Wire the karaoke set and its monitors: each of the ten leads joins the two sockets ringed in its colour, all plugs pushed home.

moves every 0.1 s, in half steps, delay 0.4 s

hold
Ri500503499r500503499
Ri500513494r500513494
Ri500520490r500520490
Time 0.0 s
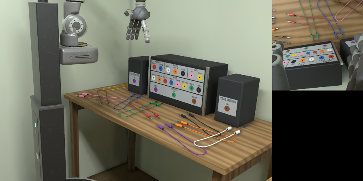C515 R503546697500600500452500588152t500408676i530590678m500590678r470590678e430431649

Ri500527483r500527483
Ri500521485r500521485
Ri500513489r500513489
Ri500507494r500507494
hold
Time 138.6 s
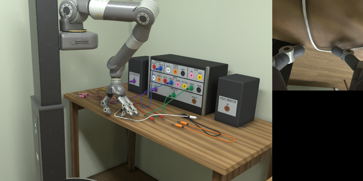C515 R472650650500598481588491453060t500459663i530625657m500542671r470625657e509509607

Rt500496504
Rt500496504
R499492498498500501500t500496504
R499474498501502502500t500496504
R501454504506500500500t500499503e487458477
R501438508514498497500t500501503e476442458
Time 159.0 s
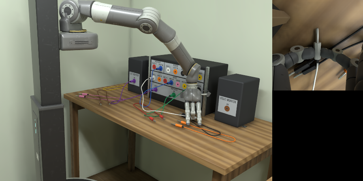C515 R581652648507599489488490401007t500483656i530608670m500514659r470613666e513518618

Rr500492505
hold
Rt500519489r500492505
hold
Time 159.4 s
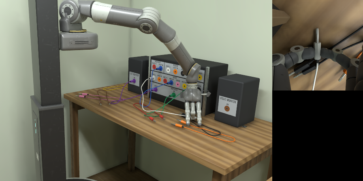C515 R581652648507599488488489401007t500483656i530608670m500514659r470609669e513518619

R496492500
R487474494
R478448482504500499500
R467426470502498499500r500496502e481422445
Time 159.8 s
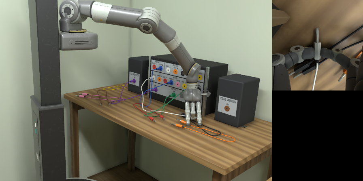C515 R581652648507599488488489401007t500483657i530608670m500514659r470608670e513518619

R457416460503496501500e474418437
R452418458503494501500e466414438
R448422453501492502500e461418442
R443426451501490502500r500498501
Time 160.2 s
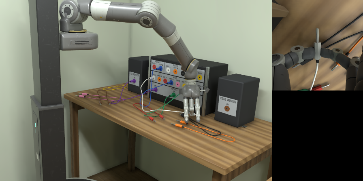C515 R577642645508599489488490401007t500483657i530608670m500514659r470600674e511506611

R437430453503488501500
R432432455503484501500
R431436470503480501500
R434442495503476501500e445446461
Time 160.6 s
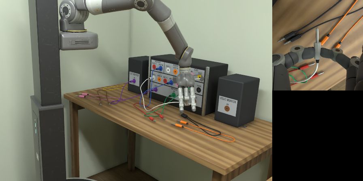C515 R567626636509599491493491401007t500483657i530608670m500514659r470598675e505491601

R443450526504474500500
R456458559504472499500
R468466585505470496500
R476474596506472493500e507482523
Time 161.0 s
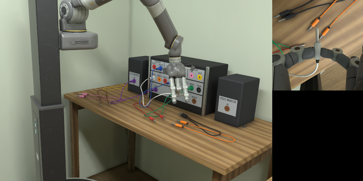C515 R552612628511599494507493400007t500484657i530608670m500514659r470597676e492474590

R482478599505476492500e514490525
R485482597507478491500e517494528
R489484600508478488500e517496528
R489484602510478486500e518500525
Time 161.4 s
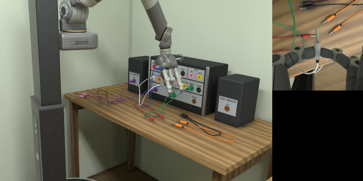C515 R543603643515599500528496404007t500484657i530608670m500514659r470597676e487465589

R490484600512478487500e520506525
R492486599512480487500e522512524
R495488600510482488500e527522526
R497490601508484488500e530524529
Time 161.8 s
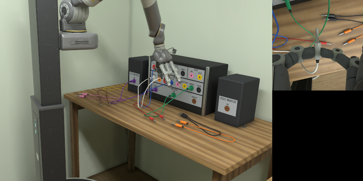C515 R540599665523597508544497410007t500484657i530608670m500514659r470597676e490463596

R502494596509488490500
R505504581507494495500
R507516559503496497500
R504534535e526542518
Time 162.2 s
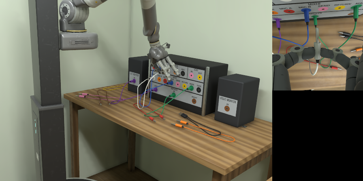C515 R539595691530593521558499419007t500484657i530608670m500514659r470597676e497467604

R503532514502500499500
R501516502
hold
hold
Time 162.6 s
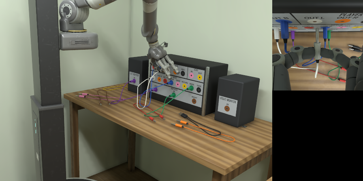C515 R540599705532592524562499421007t500484657i530608670m500514659r470597676e504474613

hold
hold
R502498499
R502498499
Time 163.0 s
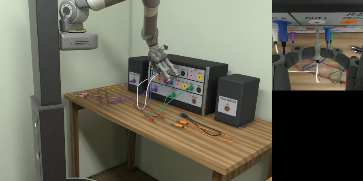C515 R540601706532591525561500421007t500484657i530608670m500514659r470597676e505476612

hold
hold
R502498499496500506500
R503494501490500512500
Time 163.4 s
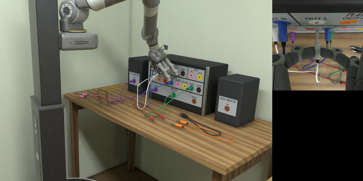C515 R540601705532591525561500421007t500484657i530608670m500514659r470597676e505476612

R504492505490500512500
R505494509492500512500
R505496509495500508500
R509498507
R507498506
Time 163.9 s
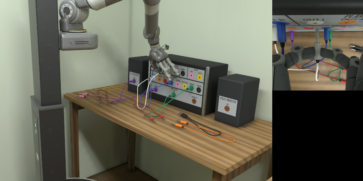C515 R541601705528594522561500421007t500484657i530608670m500514659r470597676e505473616

hold
R503496501
hold
R500496500
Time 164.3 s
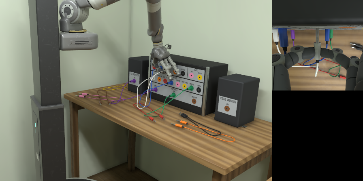C515 R542600707522596518561500421007t500484657i530608670m500514659r470597676e506472620

R500496500
R500496500
R500496500
R500494500
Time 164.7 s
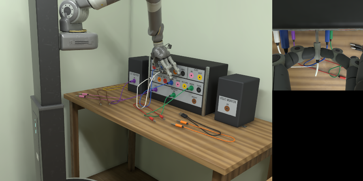C515 R542599707523596518561500421007t500483657i530608670m500514659r470597676e505472620

hold
R502496499
hold
hold
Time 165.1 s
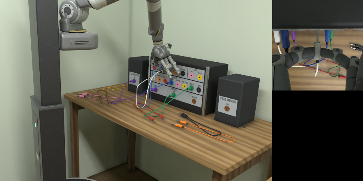C515 R542599707523596518561500421007t500483657i530608670m500514659r470597676e505471620

hold
R503498503503500497500
R506496504505500492500
R503496501511500485500
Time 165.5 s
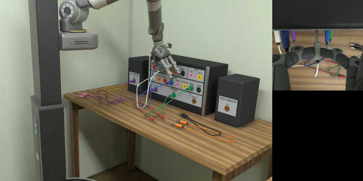C515 R542598707522596518561500421007t500483657i530608670m500514659r470597676e505471620

R499494498517500477500
R497494497520500473500
R497496497522500473500t500520486e498558426
R497496499524500472500
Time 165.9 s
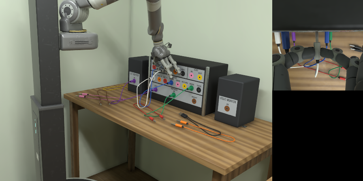C515 R543598708527594520561500421007t500483657i530608670m500514660r470597676e504471619

R500498500522500474500
R505498502516502481500
R508498505510502488500
R507498506506500493500
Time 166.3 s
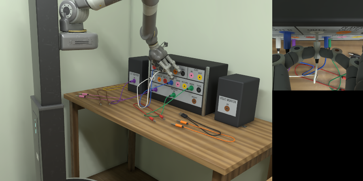C515 R543597708541585532562499421007t500483658i530608670m500513660r470597676e504476610

hold
hold
R508500505496500501500
R511498507495500504500
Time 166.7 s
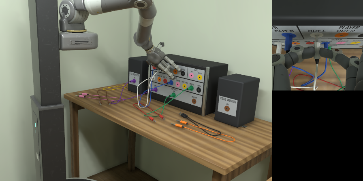C515 R544596709553574541561500421007t500483658i530608670m500513660r470597676e503491598

R510498509494500507500
R510500509494500507500
R509502507
R508506504502500499500
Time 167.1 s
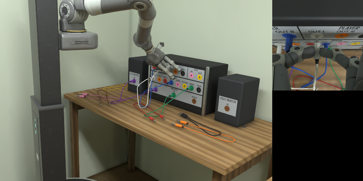C515 R544596709553574541562500421007t500483658i530608670m500513660r470597676e503491598

R504504500505502496500
R504500499504502494500
R504500500499500498500
Re501498504
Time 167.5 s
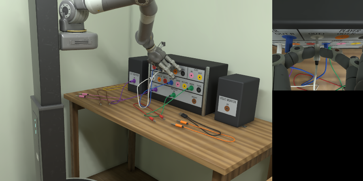C515 R545596710550577539562500421007t500483658i530608670m500513660r470597676e504486602

R503500501
hold
hold
Rt500516490m500476484
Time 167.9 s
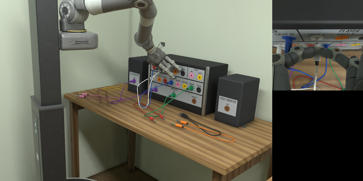C515 R545596710552575541562500421007t500483658i530608670m500513660r470597676e504489600

Rt500506497m500491496
Rt500499500m500501500
Rt500498500m500502500
Rt500497500m500503500
hold
